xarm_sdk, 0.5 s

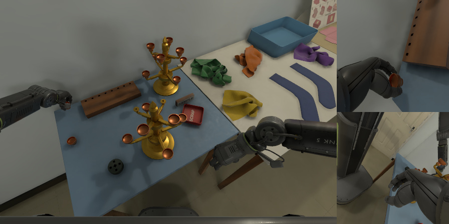R 293 -181 129, 0 0 -100, -26 97 0, 20, tips 13 23 105, 20 56 105, 5 56 106, -8 34 55, -18 33 50. L 607 503 61, 0 27 -96, -100 2 1, 33, tips 12 -16 104, 20 -60 105, 5 -61 105, -8 -34 50, -18 -33 45. Base. Head 0 54. Camera 127 1 676, 58 0 -81, 0 -100 0
right.set_servo_cartesian([293.3, -180.6, 129.5, -179.9, 0.2, -164.8])
right.set_gripper_position(213)
right.move_thumb(12.8, 23.2, 104.7)
right.move_index(20.0, 55.9, 105.4)
right.move_middle(4.8, 56.0, 105.5)
right.move_ring(-8.1, 34.0, 55.0)
right.move_little(-18.1, 32.8, 49.8)
left.set_servo_cartesian([606.5, 502.9, 61.3, 179.6, 15.4, -91.3])
left.set_gripper_position(344)
left.move_thumb(12.4, -15.6, 104.4)
left.move_index(20.5, -60.3, 105.1)
left.move_middle(5.2, -61.5, 105.2)
left.move_ring(-8.3, -33.8, 49.8)
left.move_little(-17.6, -32.7, 45.0)
base.move(0.0, 0.0, 0.0)
head.move(0.1, 54.4)

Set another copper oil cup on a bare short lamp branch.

right.set_servo_cartesian([293.1, -180.7, 129.5, -180.0, 0.2, -164.8])
right.set_gripper_position(219)
right.move_thumb(13.0, 23.3, 104.7)
right.move_index(20.0, 56.0, 105.4)
right.move_middle(4.8, 56.1, 105.5)
right.move_ring(-8.1, 33.9, 54.8)
right.move_little(-17.9, 32.9, 49.8)
left.set_servo_cartesian([564.6, 397.8, 142.0, 179.7, 15.0, -118.2])
left.set_gripper_position(183)
left.move_thumb(13.4, -27.5, 102.5)
left.move_index(19.5, -54.2, 104.1)
left.move_middle(5.2, -55.4, 103.2)
left.move_ring(-8.3, -34.8, 48.1)
left.move_little(-17.6, -33.8, 43.6)
base.move(0.2, 0.0, 0.0)
head.move(0.2, 54.4)
